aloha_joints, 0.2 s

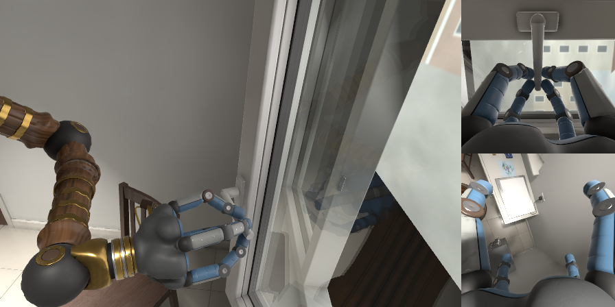R joints 92 59 -47 128 96 -105 85, 492 -479 1650, 47 37 -80, 56 -83 -6, 195, tips 0 -110 179, 109 0 179, 0 109 179, -109 0 179. L joints 54 51 -107 115 -42 -92 -49, 765 254 1468, 89 45 0, -32 63 71, 20, tips 0 21 177, 19 -2 176, 3 -19 176, -18 3 175. Torso joints 783. Camera 745 -100 1823, -2 86 -50, 100 7 7
[0.951, 0.883, -1.861, 2.011, -0.741, -1.603, -0.855, 0.10, 0.000, 0.021, 0.177, 0.019, -0.002, 0.176, 0.003, -0.019, 0.176, -0.018, 0.003, 0.175, 1.598, 1.038, -0.814, 2.234, 1.680, -1.836, 1.487, 1.00, 0.000, -0.110, 0.179, 0.109, 0.000, 0.179, 0.000, 0.109, 0.179, -0.109, 0.000, 0.179, 0.783]

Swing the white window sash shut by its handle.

[1.024, 0.959, -1.875, 1.980, -0.678, -1.388, -0.788, 0.02, 0.001, 0.003, 0.166, -0.004, 0.009, 0.162, -0.006, 0.003, 0.162, 0.003, -0.005, 0.162, 1.596, 1.039, -0.816, 2.232, 1.677, -1.835, 1.487, 1.00, 0.000, -0.110, 0.179, 0.109, 0.000, 0.179, 0.000, 0.109, 0.179, -0.109, 0.000, 0.179, 0.783]
